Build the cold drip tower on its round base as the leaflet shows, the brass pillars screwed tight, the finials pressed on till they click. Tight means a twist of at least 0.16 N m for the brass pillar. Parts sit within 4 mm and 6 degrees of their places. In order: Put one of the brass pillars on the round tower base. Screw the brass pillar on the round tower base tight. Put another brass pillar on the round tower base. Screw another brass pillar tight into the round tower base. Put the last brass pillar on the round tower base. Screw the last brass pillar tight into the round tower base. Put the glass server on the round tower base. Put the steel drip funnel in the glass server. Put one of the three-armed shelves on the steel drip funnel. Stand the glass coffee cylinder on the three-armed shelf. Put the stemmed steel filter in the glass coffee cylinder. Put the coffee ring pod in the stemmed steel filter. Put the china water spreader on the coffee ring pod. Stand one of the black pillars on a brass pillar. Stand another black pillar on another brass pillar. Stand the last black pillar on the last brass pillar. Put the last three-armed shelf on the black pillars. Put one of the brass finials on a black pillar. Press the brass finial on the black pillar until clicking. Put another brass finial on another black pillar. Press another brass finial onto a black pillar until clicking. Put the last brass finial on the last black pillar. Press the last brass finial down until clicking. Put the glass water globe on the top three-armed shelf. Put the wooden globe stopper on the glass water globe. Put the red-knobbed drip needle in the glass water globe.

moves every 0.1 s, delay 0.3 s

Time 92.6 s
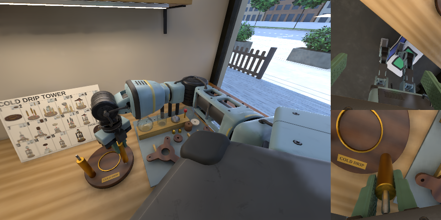C538 R454609324500600500557500582024e526556353 L429543237500600500565500576110e387523184 E450538

R500503499
R500504500
R500503500
R500502500
R500501500
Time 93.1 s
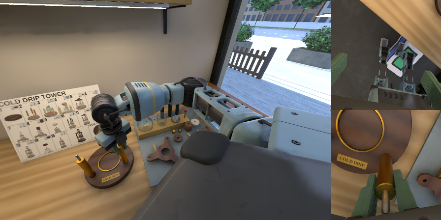C538 R454610323500600500557500582024e526557353 L429543237500600500565500576110e387523184 E450538

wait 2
R500501500500507500505
R500501500499518500500
R500501500499533500500
R500501500500546500500
R500501500500551500500
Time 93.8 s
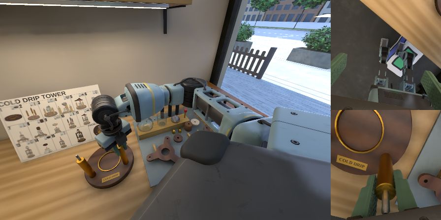C538 R454611323500600500560500580024e526558353 L429543237500600500565500576110e387523184 E450538

R500501500499552500500e501501500
R500501500500553500500
R500501500500553500500
R501501501500553500500
R501501500500553500500
